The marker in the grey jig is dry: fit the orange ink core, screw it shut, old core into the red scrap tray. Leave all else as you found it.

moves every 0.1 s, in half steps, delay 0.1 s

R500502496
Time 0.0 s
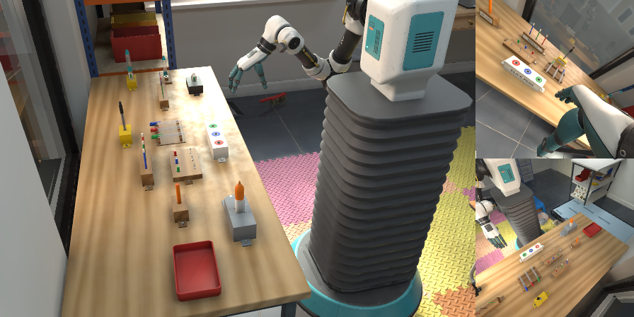C535 R510666598500600500403500478096t515488623i521606624m504606625r487607622l472604602e589670629

hold
Ri501500500r500489501l500498501
Ri502500500m501500500r500458494l502476507
Rm502500500r502436467l506446496
Ri502500500m502500500r503448447l507438468
Rr502475453l504461454
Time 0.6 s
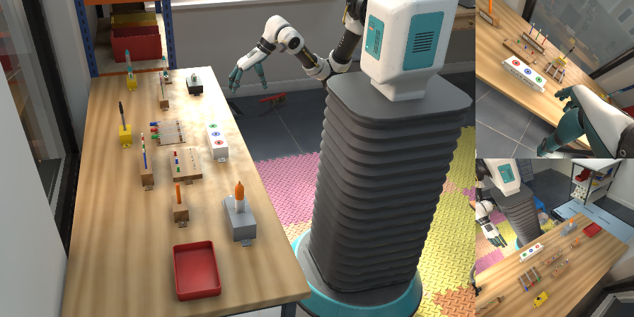C535 R509666598500600500403500478096t515488623i523605624m505606625r488552604l476565606e589670629

Rr501496475l502487462
Rr500500493l500501484
Rr500500498l501500495
R500498496r500500498
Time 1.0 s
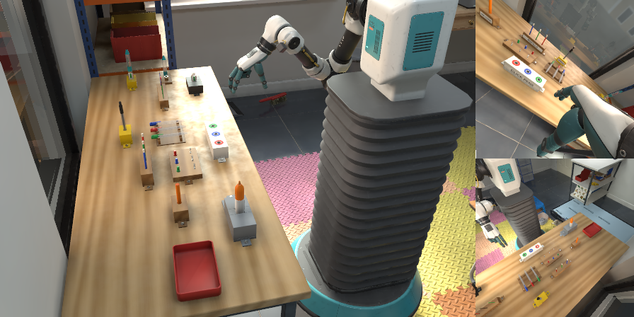C535 R509666598500600500403500478096t515488623i524605624m506606625r490540568l478539562e589670630

R500484496l500500498e489478510
R500468496e491460505
R501452497l500500499e493446504
R503448496e488442507
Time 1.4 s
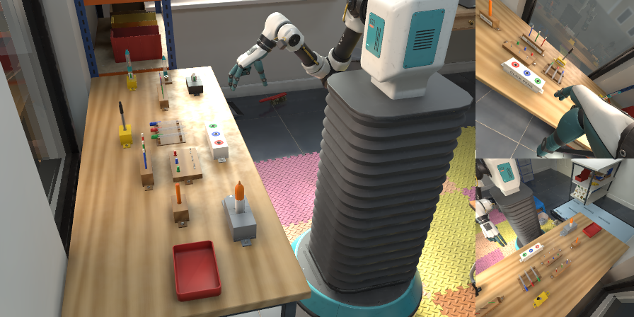C535 R509661598500600500403500478096t515488623i524605624m506606625r490540566l478539560e589664629

R503446496e484444508
R500452496e487448505
R500460496e492450502
R500462496e495450503
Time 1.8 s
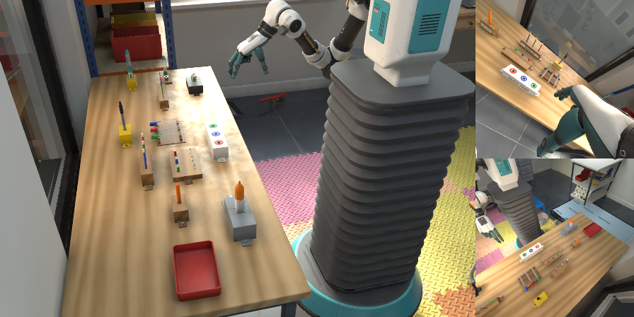C535 R510650598500600500403500478096t515488623i524605624m506606625r490540566l478539560e588655628

R500460496e494450506
R498458496e492448506
R498462496e494448506
R500472496e502452504
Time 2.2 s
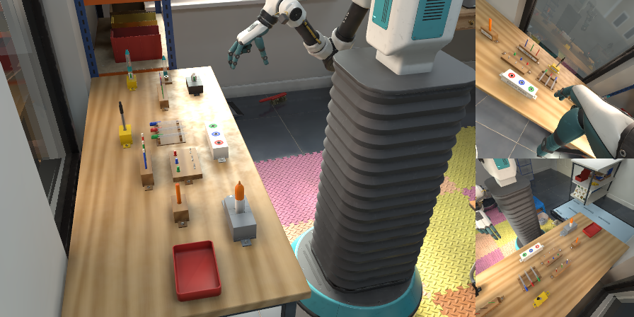C535 R509641598500600500403500478096t515488623i524605624m506606625r490540566l478539560e588646627

Re501470506
hold
R501506497
hold
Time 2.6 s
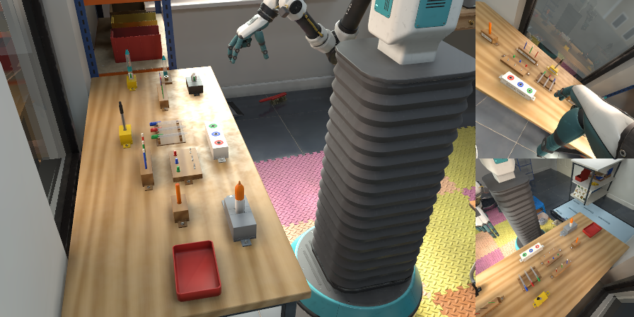C535 R510638598500600500403500478096t515488623i524605624m506606625r490540566l478539560e590643626

hold
hold
B500500501
B501501507
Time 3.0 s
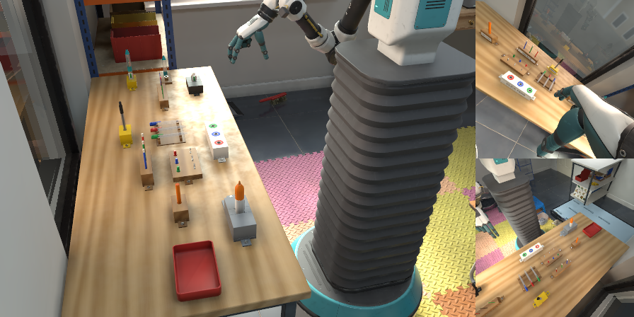C535 R510638599500600500403500478096t515488623i524605624m506606625r490540566l478539560e590643626

B502503517
B503506528
B503508538
B504510548
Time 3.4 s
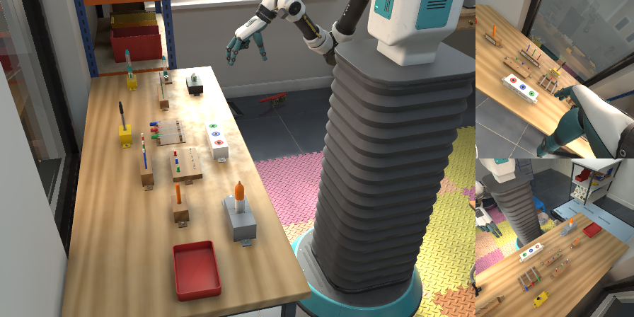C535 R507638591500600500404500472096t515488623i524605624m506606625r490540566l478539560e584643622

B505511557
B506513564
B506514570
R500502496 B506516577
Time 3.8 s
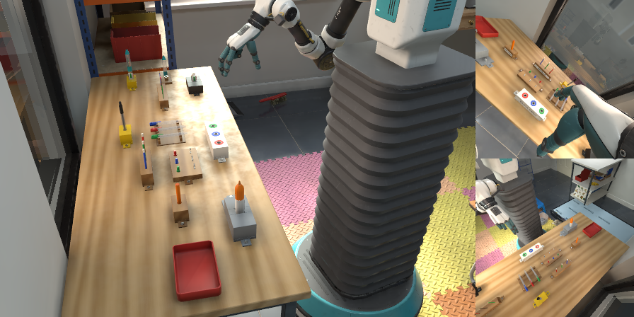C535 R501638567500600500410500457096t515488623i524605624m506606625r490540566l478539560e572643610

B506516581
B507517584
B506517584
B505518584
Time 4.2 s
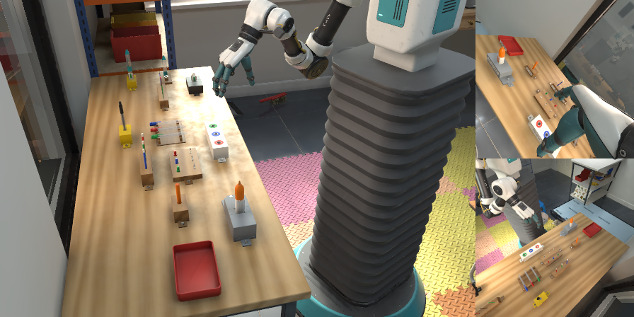C535 R496640534501600500422501437096t515488623i524605624m506606625r490540566l478539560e560644586

B504518583
R553484467 B505518581
R547492461497498504500 B506517579
R539504454494498501500 B507515575
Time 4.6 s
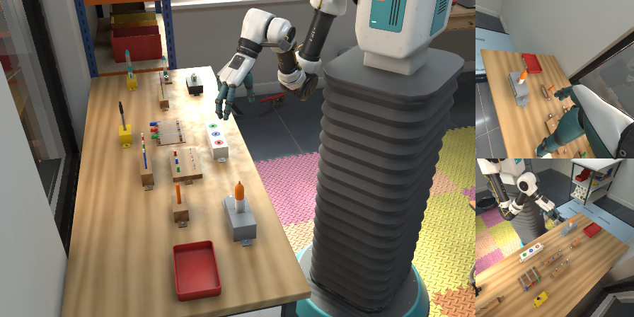C535 R504637503500600502440501420096t515488623i524605624m506606625r490540566l478539560e560647557

R532512458492500497500 B507512567
R538514457492500493500 B507510559
R542510464492502493500 B506509551
R542506469 B504507542
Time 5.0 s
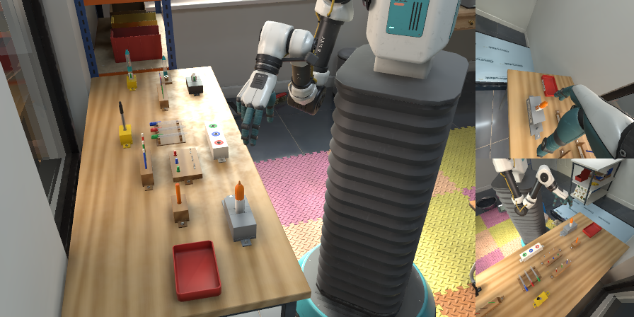C535 R517638474501600501457501410096t515488623i524605624m506606625r490540566l478539560e563648539

R542502473492506497500 B503506532
R543504475 B502504521
B501502511
R539508475
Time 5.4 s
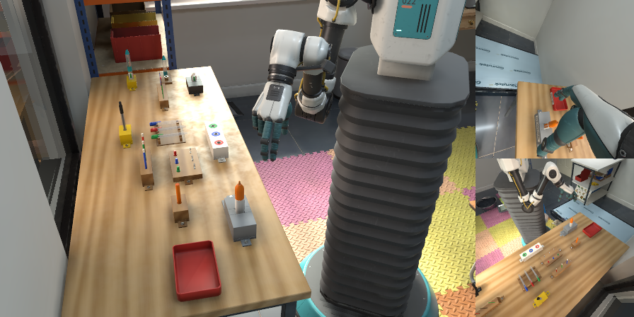C535 R524638463501600500463500407096t515488623i524605624m506606625r490540566l478539560e565648533

hold
hold
hold
hold
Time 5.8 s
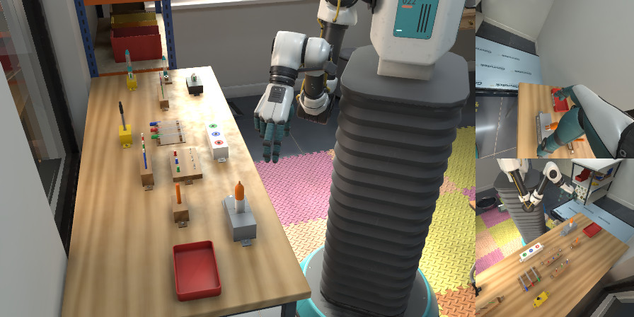C535 R524638463502600499463500407096t515488623i524605624m506606625r490540566l478539560e566648532

R531510477497514499500t500502501i500497501m500498500
R521514480498526501500t500512501i500485501m500488500
R509518484496542502500t500511501
R501520488497552504500t500514501i500489500m500488500
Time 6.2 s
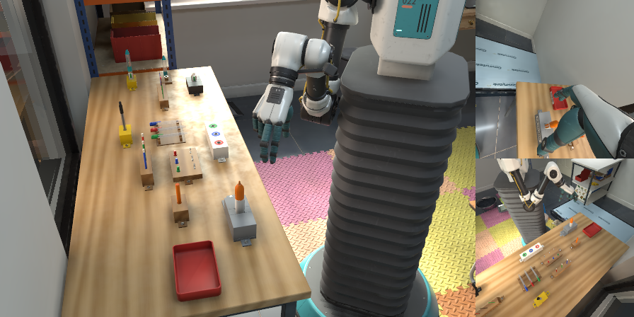C535 R522639463502600500453501412088t515495624i524596626m506600625r490540566l478539560e571649529

R493524490498562501500t500512500i500490500m500488500
R485524490498566501500t500512500i500489500m500488500
R478524493499566503500t500512500i500489500m500488500
R475522495498564505500t500506500i500495500
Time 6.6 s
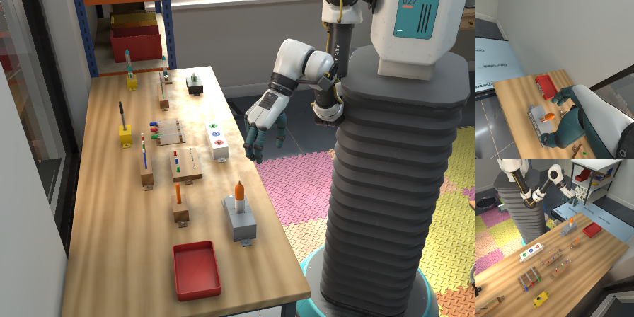C535 R515643463501600500422501438059t515509625i524582626m506585625r490540566l478539560e578648524

R470520498501562506500t500508499i500497499m500496499r500501499l501500499
R471520497501562506500t500502500i500496500m500496500r500501500l501500500
R470522495500562504500t500503500i500497500m500496500
R470522495499562503500t500507500i500496500m500496500
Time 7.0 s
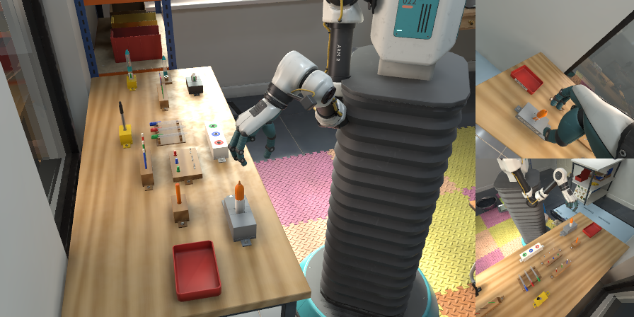C535 R508648463501600500403501476046t515516624i524577625m506578625r490540565l479539559e577647520

R471522497499558503500t501521496i499490498m500490497r500500497l500500498
R476518497499550503500t500504500i500497500m500497500r500499500l500500499
R485516497501538502500t500495501i500503501m500502501r500500501l500500501
R491512496500526500500l500500501
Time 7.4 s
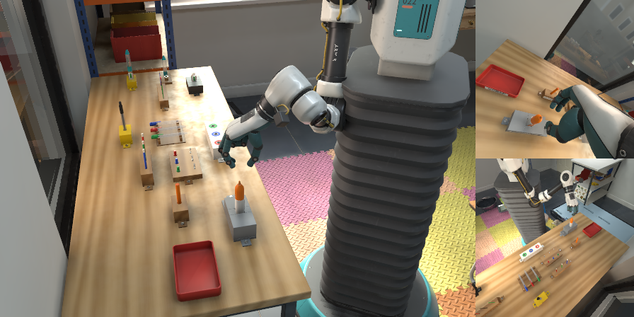C535 R501651463500600500401500515028t516528623i523570625m506571624r490540565l479539558e571646516

R500506496500512500500i500504500l500500501
hold
R511502494
hold
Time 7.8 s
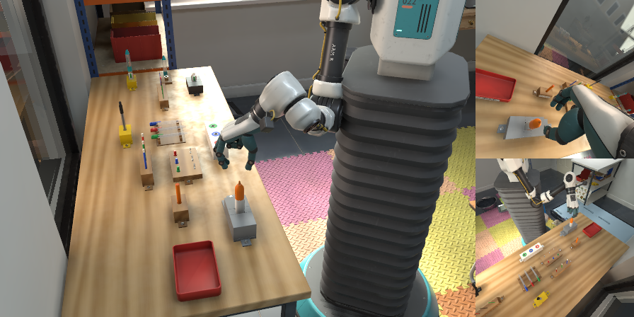C535 R499652464501600500403501524042t515519625i524575625m506576625r490540566l479539560e569645515

hold
hold
hold
R512504493
R514504493
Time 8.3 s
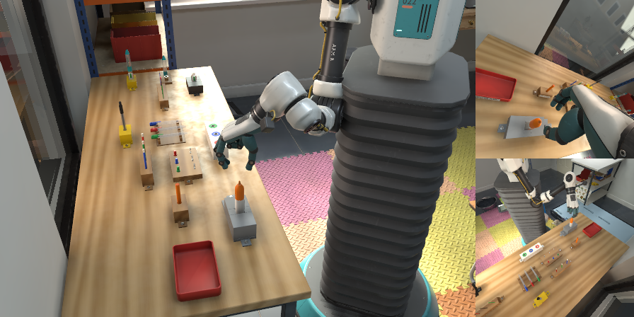C535 R499652463501600500403501524042t515519625i524576625m506576625r490540566l479539560e569645515

hold
hold
hold
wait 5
R510522493499514503500t500505499i500499500m500499500
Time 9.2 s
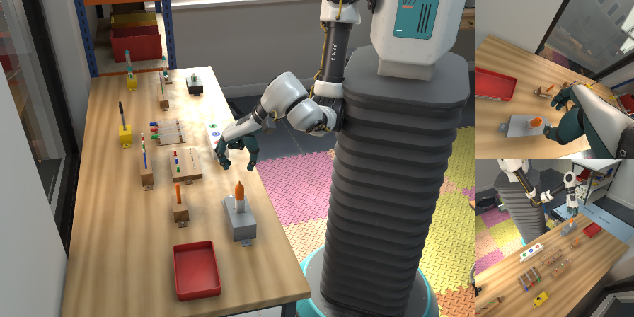C535 R500653463501600500403501524042t515519625i524576625m506576625r490540566l479539560e570645515

R510544493499530503500t500510498i500497500m500496499r500500498l500500499
R510566493499542503500t500505499i500499500m500498499r500500499
R508572494499548503500t500508499i500496500m500496499r500500498l500500498
R509562495501542502500t500495501i500499500m500500501r500500501l500500501
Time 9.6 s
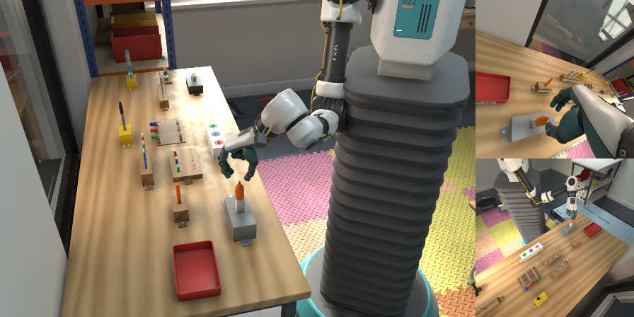C535 R500663462500600500413500549032t515526623i524574625m506573625r490540565l478539559e572645513

R508546498501530502500i500499500
R506532499500520500500
R506526499500514500500t500504500i500495500m500495500
Rt500505500
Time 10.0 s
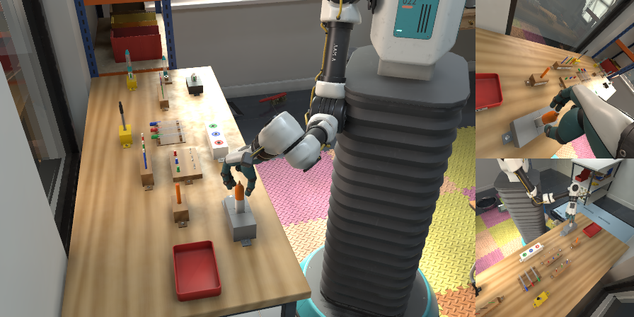C535 R500671462500600500423500564035t515522624i524572625m506572626r490540566l478539560e570644512

Ri500495500m500494500
R507502496t500504500i500495500m500495500
Rt500504500i500495500m500495500
Ri500495500m500494500
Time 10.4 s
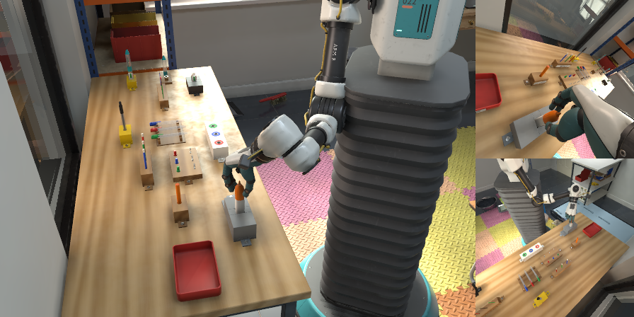C535 R500671462500600500424500564021t515529624i524565625m506565626r490540566l478539560e570644512

Rt500504500i500495500m500494500
Rt500501500i500495500m500494500
Rt500499500i500495500m500500499
Rt500506498i500498499m500497498l501500499
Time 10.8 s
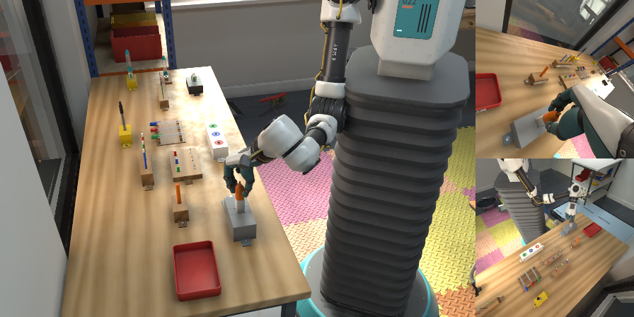C535 R500671462500600500423500564017t515528625i524560626m506560626r490540566l478539560e570644512

Rt501515496i499496498m500495497r500500497l501500497
Rt501518495i499496498m500493497
Rt501515496i499495498r500500497
Ri499494498m500492497r500500497l501500497
